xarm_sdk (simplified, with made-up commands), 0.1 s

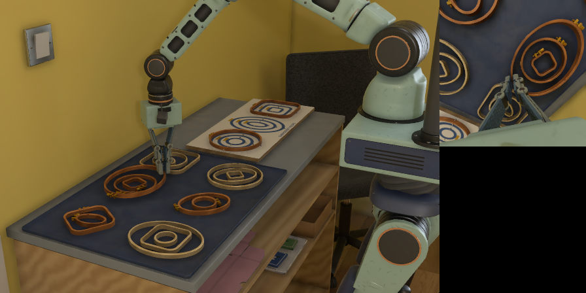R 602 54 41, 0 0 -100, 66 76 0, 5. Base. Camera -181 1297 693, 41 -83 -38, -90 -44 0
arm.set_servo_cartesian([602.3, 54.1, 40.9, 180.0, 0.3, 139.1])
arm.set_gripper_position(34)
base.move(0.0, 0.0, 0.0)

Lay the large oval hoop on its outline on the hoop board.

arm.set_servo_cartesian([596.8, 37.5, 72.9, 179.6, -0.1, 135.6])
arm.set_gripper_position(0)
